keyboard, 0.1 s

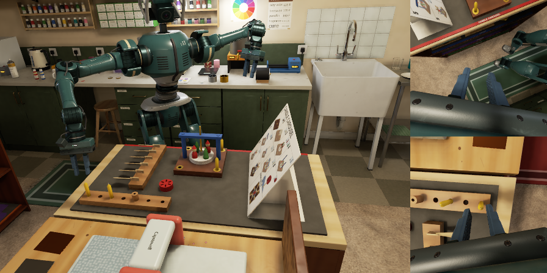R -483 591 883, 3 97 -25, -99 0 -11, 28. L 196 404 1402, -22 95 -23, -71 0 71, 32. Base. Camera 734, -2 47 88, 100 5 0

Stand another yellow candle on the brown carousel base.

R> f6
